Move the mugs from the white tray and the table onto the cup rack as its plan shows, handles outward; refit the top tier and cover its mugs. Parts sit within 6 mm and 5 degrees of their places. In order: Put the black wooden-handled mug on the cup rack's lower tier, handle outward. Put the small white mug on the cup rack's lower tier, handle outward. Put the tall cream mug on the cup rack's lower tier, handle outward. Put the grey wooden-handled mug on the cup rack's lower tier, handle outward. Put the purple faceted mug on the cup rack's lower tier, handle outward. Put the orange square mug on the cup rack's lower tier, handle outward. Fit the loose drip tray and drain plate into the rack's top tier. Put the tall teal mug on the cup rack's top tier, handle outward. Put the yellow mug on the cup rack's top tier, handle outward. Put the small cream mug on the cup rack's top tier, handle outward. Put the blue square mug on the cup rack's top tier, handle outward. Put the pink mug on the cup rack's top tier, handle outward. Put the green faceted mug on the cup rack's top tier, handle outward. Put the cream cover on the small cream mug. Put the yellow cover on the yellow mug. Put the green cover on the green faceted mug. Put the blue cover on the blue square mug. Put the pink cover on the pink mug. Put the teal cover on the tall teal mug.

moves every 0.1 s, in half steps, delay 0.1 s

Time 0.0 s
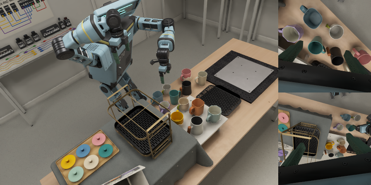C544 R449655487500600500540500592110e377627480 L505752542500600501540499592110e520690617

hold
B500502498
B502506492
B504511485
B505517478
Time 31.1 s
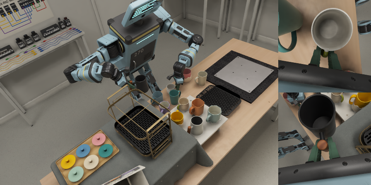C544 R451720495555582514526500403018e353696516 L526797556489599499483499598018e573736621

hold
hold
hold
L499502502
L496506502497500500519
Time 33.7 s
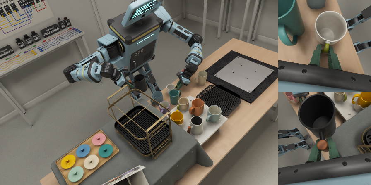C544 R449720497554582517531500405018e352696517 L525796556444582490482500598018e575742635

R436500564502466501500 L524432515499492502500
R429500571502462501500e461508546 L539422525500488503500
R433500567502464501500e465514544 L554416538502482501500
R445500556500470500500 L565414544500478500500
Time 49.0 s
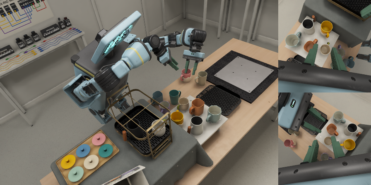C544 R522685491557582500500500400034e434650435 L540703493471582451414500551035e528697576

B497537550
B497537550
B498535548
B498533546
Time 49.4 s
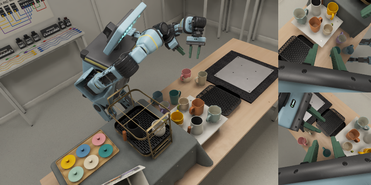C544 R534685525557582509515500401034e456650456 L552703530479582447407500537035e527697610

B498531542
B499529539
B499525535
B499522530
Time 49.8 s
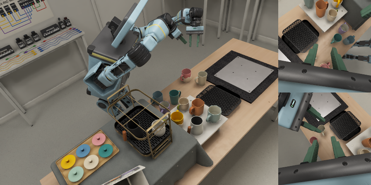C544 R540685554555582516528500404034e472650476 L557703561486582444403500525035e523697638

B499518524
B500514518
B500509512
B500504506
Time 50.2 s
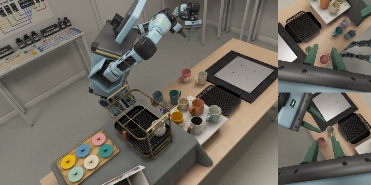C544 R542685570554582520534500406034e480650489 L559703578490582444402500518035e518697655

hold
hold
hold
hold
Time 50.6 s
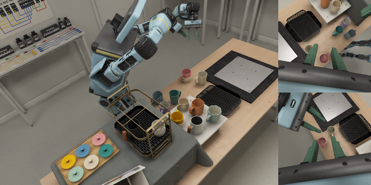C544 R542685571554582520535500406034e481650491 L558703579490582444402500518035e517697656

R500502502 L501498504
R504514499 L502490508
R510532498 L504478518
R518562496 L507458535
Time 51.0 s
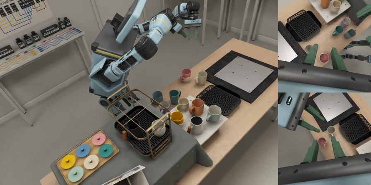C544 R543687571554582520535500406034e481651491 L559701580490582444402500518035e517697657

R524586499 L511442553
R528608498500498500500 L514434558
R532622498 L511436555e491452508
R534630495 L508452541e491454508
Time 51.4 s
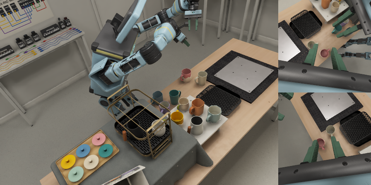C544 R549707571554582521535500406034e486659490 L561689591490582443402500518035e516690658

R534630495500498500500 L505468527e493468505
R534630495 L502486512
R536626497e524564516
R536628497500498498500
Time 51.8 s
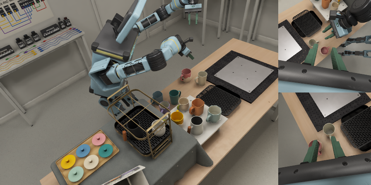C544 R557739570553582521536501407034e494676492 L562683596490582444402500518035e515684660

R534626495 L500500500
R530614496
R528598496
R520570498
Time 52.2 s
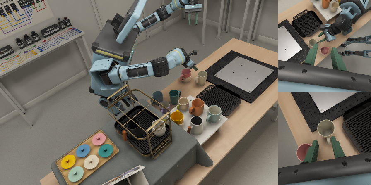C544 R563762569553582521536500407034e497689495 L562683596490582444402500518035e515684659

R512542498
R504518499
Re499494504
hold
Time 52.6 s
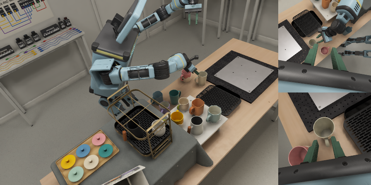C544 R566770569554582521536500407034e498696497 L562683596490582444402500518035e515683659

hold
hold
hold
R502498500
hold
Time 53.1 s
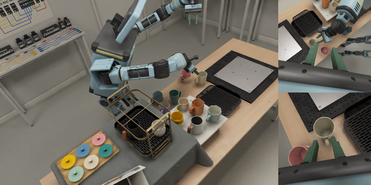C544 R566770569554582521536500407034e498696498 L562683596490582444402500518035e515683659

hold
hold
R500512498
R500528498
R498550498
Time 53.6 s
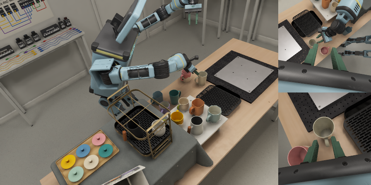C544 R566772568554582521536500407034e498696498 L562683596490582444402500518035e515683660

R496568499498500500500
R496572499
R500562500
R504548501
